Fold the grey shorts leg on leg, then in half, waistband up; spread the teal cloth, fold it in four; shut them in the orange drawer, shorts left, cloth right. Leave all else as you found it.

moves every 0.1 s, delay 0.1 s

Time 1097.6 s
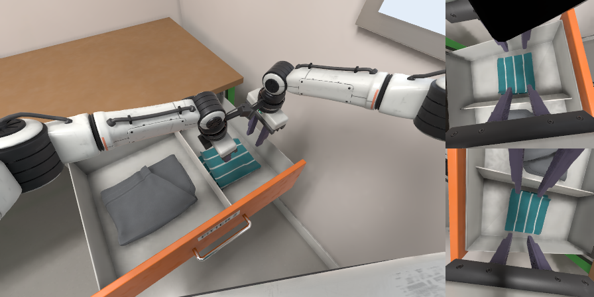C553 R528639369491599514446483583041e587552310 L502639353513595528553517417041e431559294 E491553

R502476496499500500518 L492480487498500499492
R502470495 L490475483
R502469495499500500529 L491476481498500499496
R503470495 L492478479497499499500
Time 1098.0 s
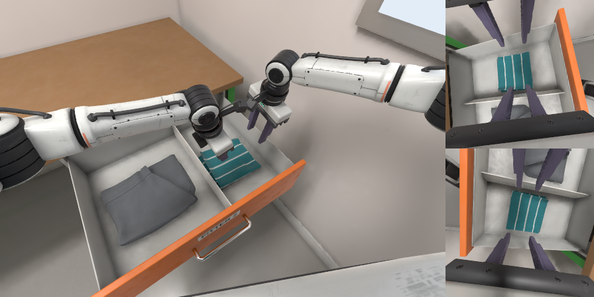C553 R528631368491599514446484583059e590549310 L499632348514595527553516417033e425556294 E491553

R503471494498500500511e507484499 L492480476496499499495
R503474494498501499500 L492486473496500499500
R503478494498502499511 L493492471496500499496
R503482494498503500500 L497497464497500500500e487498495
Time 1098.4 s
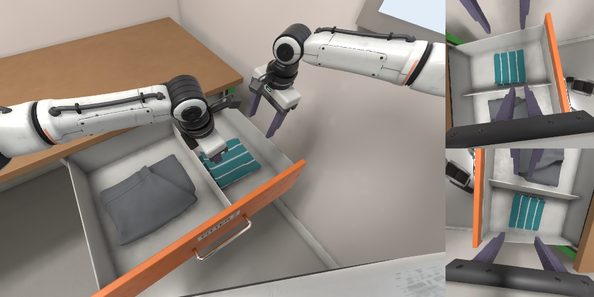C553 R530618365492599512447485583081e593542310 L495623338515596523554511417024e416553292 E491553

R504484494498504500512 L502501457497500500496e491499496
R504486494498505499500 L507502451496500499500e495502497
R504487494498505499511 L510502447496500499496
R504488494499505500500 L512501447496500499500
